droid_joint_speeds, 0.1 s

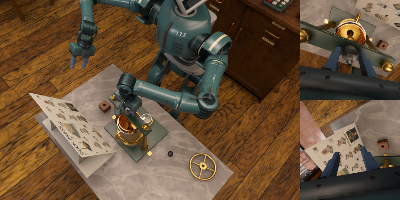R joints 91 58 -81 115 -111 83 159, 511 -242 269, 49 -1 -87, -85 20 -49, 50. L joints 98 30 -86 88 -83 99 68, 494 121 277, 0 0 -100, 16 -99 0, 44. Torso joints 395. Base. Camera 782 502 1178, -38 -34 -86, -72 70 4

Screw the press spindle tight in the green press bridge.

[0.00, 0.00, 0.00, 0.00, 0.00, 0.00, 0.00, 0.54, 0.03, 0.00, -0.05, 0.00, 0.03, -0.02, 2.15, 0.60, 0.000, 0.000, 0.000, 0.00]
